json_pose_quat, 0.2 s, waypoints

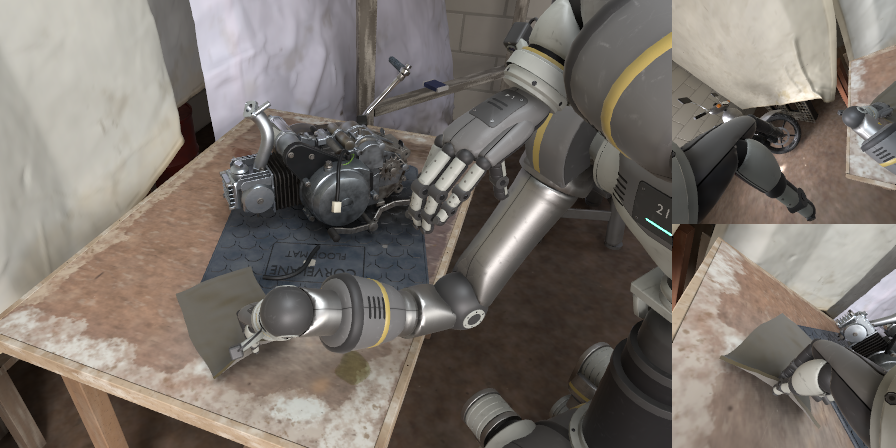R 631 -320 38, 2 -7 -100, 16 -98 7, 0, tips 12 36 105, 13 47 106, 6 37 53, -9 36 47, -18 35 43. L 466 -50 454, 1 0 -100, -100 0 -1, 81, tips 13 10 103, 18 -89 104, 3 -90 105, -11 -90 102, -24 -88 86. Camera 749 296 739, -32 -74 -59, -92 40 0
{"right": {"position": [0.631, -0.320, 0.038], "rotation": [0.037, 0.996, 0.081, 0.006], "gripper": 0.000, "thumb": [0.012, 0.036, 0.105], "index": [0.013, 0.047, 0.106], "middle": [0.006, 0.037, 0.053], "ring": [-0.009, 0.036, 0.047], "little": [-0.018, 0.035, 0.043]}, "left": {"position": [0.466, -0.050, 0.454], "rotation": [0.006, -0.707, 0.707, -0.003], "gripper": 0.081, "thumb": [0.013, 0.010, 0.103], "index": [0.018, -0.089, 0.104], "middle": [0.003, -0.090, 0.105], "ring": [-0.011, -0.090, 0.102], "little": [-0.024, -0.088, 0.086]}}

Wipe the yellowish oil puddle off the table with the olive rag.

{"right": {"position": [0.632, -0.319, 0.039], "rotation": [0.036, 0.996, 0.081, 0.005], "thumb": [0.019, 0.078, 0.080], "index": [0.023, 0.005, 0.078], "little": [-0.018, 0.034, 0.043]}, "left": {"position": [0.469, -0.050, 0.458], "rotation": [0.000, -0.707, 0.707, -0.001]}}
